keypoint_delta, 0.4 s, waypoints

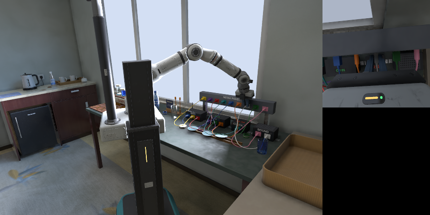R 573 433 1328, 28 92 27, 70 0 -72, 12. Base. Camera 615, -2 30 95, 100 6 0

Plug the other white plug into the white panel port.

R496492497492500511512500490
